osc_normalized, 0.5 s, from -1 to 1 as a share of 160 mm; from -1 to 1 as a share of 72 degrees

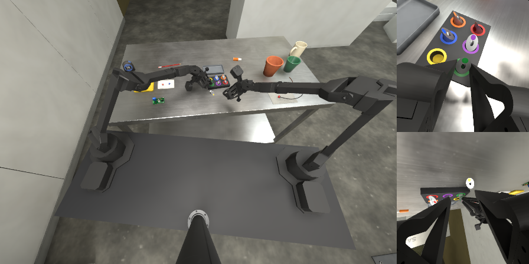R 446 -104 76, 51 54 -67, -72 69 0, 40. L 551 -8 42, 38 -61 -69, -88 -46 -7, 21. Camera -142 6 638, 48 4 -88, 9 -100 0

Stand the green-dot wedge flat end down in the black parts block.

[0.000, 0.000, 0.000, 0.000, 0.000, 0.000, -0.20, -0.019, 0.003, -0.042, 0.034, 0.044, 0.000, 0.68]
